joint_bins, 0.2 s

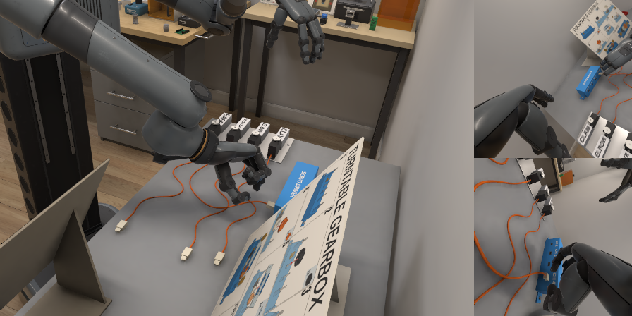R joints 101 28 -118 71 -141 -8 -151, 662 79 58, 63 14 -77, -7 99 12, 12, tips 17 26 108, 26 66 110, 6 44 73, -13 41 64. L joints 8 57 14 133 56 -97 30, 492 355 245, 0 0 -100, -100 0 0, 96, tips 17 13 122, 29 -106 123, 6 -107 125, -18 -107 121. Torso joints 619. Base. Camera 1064 -432 564, -56 62 -55, 71 70 8

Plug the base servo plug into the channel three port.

101 161 169 165 127 178 101 32 128 128 128 128 128 128 128 128 128 128 128 128 128 128 128 129 128 128 128 255 128 128 128 128 128 128 128 128 128 128 128 128 128 128 128 128
